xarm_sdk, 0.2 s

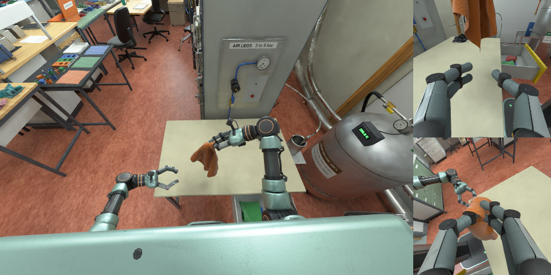R 458 -50 1138, 13 80 -59, 89 -35 -28, 0, tips 0 -8 145, 12 4 148, -12 0 146. L 392 149 936, 16 -95 -25, -99 -15 -7, 34, tips 0 26 145, 12 -25 146, -12 -25 146. Base. Head -3 55. Camera 125 -3 1666, 57 -3 -82, -5 -100 0
right.set_servo_cartesian([458.3, -50.1, 1137.7, -154.6, -49.2, 49.0])
right.set_gripper_position(0)
right.move_thumb(0.0, -7.9, 145.3)
right.move_index(11.5, 4.0, 147.9)
right.move_middle(-11.5, 0.1, 145.8)
left.set_servo_cartesian([391.8, 148.7, 936.0, -164.1, -75.0, -96.8])
left.set_gripper_position(229)
left.move_thumb(0.0, 26.0, 145.0)
left.move_index(11.5, -25.0, 146.4)
left.move_middle(-11.5, -25.2, 146.5)
base.move(0.0, 0.0, 0.0)
head.move(-2.9, 55.0)

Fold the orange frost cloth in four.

right.set_servo_cartesian([459.7, -43.4, 1138.7, -147.1, -47.4, 40.4])
right.move_thumb(0.0, 16.4, 130.6)
right.move_index(11.5, -18.5, 135.3)
right.move_middle(-11.5, -15.7, 136.5)
left.set_servo_cartesian([391.9, 144.9, 929.0, -166.3, -76.8, -93.2])
left.move_thumb(0.0, 26.3, 145.1)
left.move_index(11.5, -24.6, 146.5)
left.move_middle(-11.5, -25.6, 146.6)
head.move(-3.0, 55.0)
